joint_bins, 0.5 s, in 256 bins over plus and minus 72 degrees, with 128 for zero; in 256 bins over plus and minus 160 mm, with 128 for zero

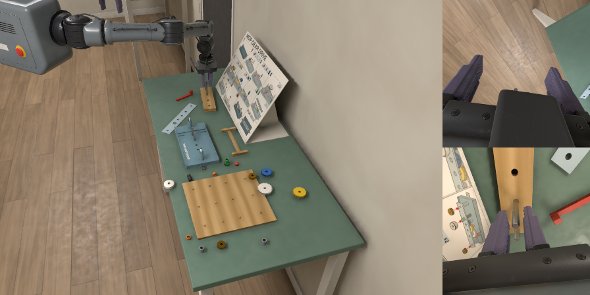R joints 85 60 -105 67 -71 5 57, 508 -527 88, 0 0 -100, -66 75 0, 24. L joints 124 4 -114 76 -78 38 159, 529 20 372, 0 0 -100, 0 -100 0, 94. Torso joints 606. Base. Camera -939 -1300 1067, 69 33 -65, 43 -90 0

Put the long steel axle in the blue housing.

128 128 128 128 128 128 128 0 128 128 128 128 128 128 128 255 128 128 128 128
